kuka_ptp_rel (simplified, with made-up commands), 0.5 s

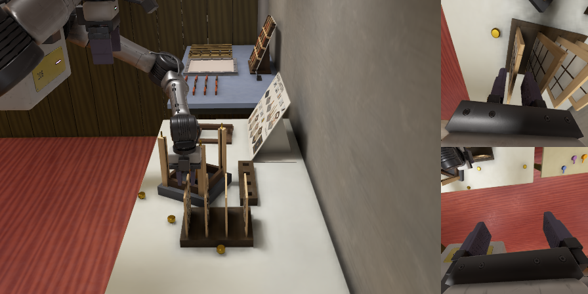R joints 110 57 -74 134 121 -105 77, 319 -227 642, 0 0 -100, 9 -100 0, 94. L joints 59 17 -95 92 59 -78 -10, 438 12 184, 0 0 -100, 100 1 0, 28. Torso joints 526. Base. Camera 577 -1088 854, -3 89 -45, 100 2 -2

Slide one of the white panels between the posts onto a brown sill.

L: PTP_REL {A1 -0.86, A2 -0.96, A3 -0.29, A4 -1.87, A5 -0.63, A6 0.89, A7 -0.45}
L: GRIP(25.8)
